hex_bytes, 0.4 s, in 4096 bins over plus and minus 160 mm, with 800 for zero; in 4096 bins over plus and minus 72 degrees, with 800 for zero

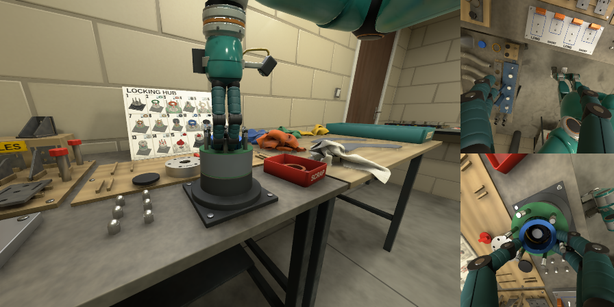R -16 41 288, -4 98 20, 17 21 -96, 48, tips 0 -32 145, 12 36 146, -12 30 146. L -460 -245 -171, 0 100 0, 77 0 64, 126, tips 0 75 145, 12 -74 147, -12 -74 147. Base. Head -40 15. Camera 1018, 0 26 97, 100 0 0

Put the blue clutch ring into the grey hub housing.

7FC7F98257487FC7FDBC1800800800800800800800800800800800800800800800000800800800800800800800800800800800800800800
